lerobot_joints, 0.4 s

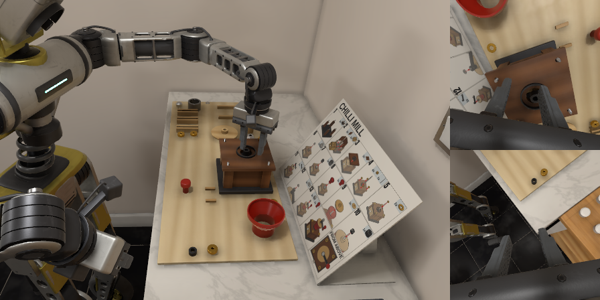R joints 111 78 -104 108 -59 78 -57, 397 -282 220, 5 50 -86, 100 -9 0, 42. L joints 90 33 -88 75 -90 92 -60, 540 192 157, 0 0 -100, -98 21 0, 42. Torso joints 478. Camera 647 -587 706, -19 79 -58, 96 27 6
{"right_j1.pos": 110.7, "right_j2.pos": 77.9, "right_j3.pos": -104.1, "right_j4.pos": 107.6, "right_j5.pos": -59.1, "right_j6.pos": 77.5, "right_j7.pos": -57.0, "right_grip.pos": 38, "left_j1.pos": 90.4, "left_j2.pos": 33.1, "left_j3.pos": -87.8, "left_j4.pos": 74.7, "left_j5.pos": -90.4, "left_j6.pos": 92.3, "left_j7.pos": -60.4, "left_grip.pos": 38, "t1.pos": 477.6}

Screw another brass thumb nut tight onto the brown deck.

{"right_j1.pos": 110.7, "right_j2.pos": 77.9, "right_j3.pos": -104.1, "right_j4.pos": 107.6, "right_j5.pos": -59.0, "right_j6.pos": 77.5, "right_j7.pos": -57.0, "right_grip.pos": 38, "left_j1.pos": 91.0, "left_j2.pos": 26.6, "left_j3.pos": -89.4, "left_j4.pos": 74.2, "left_j5.pos": -89.7, "left_j6.pos": 91.4, "left_j7.pos": -19.7, "left_grip.pos": 38, "t1.pos": 477.4}
